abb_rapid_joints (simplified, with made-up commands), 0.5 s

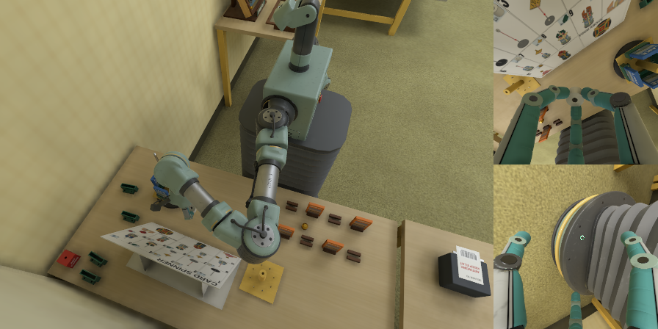R joints -20 36 -56 43 -55 33 36, -78 -313 407, -12 48 -87, 42 82 39, 142, tips 0 -82 147, 71 41 147, -71 41 147. L joints 87 106 -73 129 -126 127 -26, 223 498 1019, -2 2 -100, 100 -8 -2, 22, tips 0 18 146, 17 -10 146, -17 -9 145. Torso joints 366. Base. Camera -78 747 1820, 19 -50 -85, -94 -35 -1
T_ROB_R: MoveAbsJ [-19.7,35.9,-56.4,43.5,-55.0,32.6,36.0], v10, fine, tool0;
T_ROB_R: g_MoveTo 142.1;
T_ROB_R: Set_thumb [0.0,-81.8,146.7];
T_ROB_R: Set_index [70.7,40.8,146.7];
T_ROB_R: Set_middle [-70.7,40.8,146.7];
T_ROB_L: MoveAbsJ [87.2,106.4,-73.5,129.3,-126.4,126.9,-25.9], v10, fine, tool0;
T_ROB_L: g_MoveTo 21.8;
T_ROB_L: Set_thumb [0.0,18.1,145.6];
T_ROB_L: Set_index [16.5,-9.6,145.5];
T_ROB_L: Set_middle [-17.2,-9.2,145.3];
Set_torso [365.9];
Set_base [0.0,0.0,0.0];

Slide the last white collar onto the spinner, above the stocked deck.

T_ROB_R: MoveAbsJ [-19.5,35.3,-56.1,42.3,-55.0,33.3,35.1], v10, fine, tool0;
T_ROB_R: Set_middle [-70.7,40.8,146.8];
T_ROB_L: MoveAbsJ [95.9,80.1,-73.2,123.0,-128.6,139.4,17.4], v300, fine, tool0;
T_ROB_L: g_MoveTo 6.9;
T_ROB_L: Set_thumb [0.0,10.5,142.5];
T_ROB_L: Set_index [8.0,-4.9,141.5];
T_ROB_L: Set_middle [-7.8,-3.8,140.6];
Set_torso [367.8];
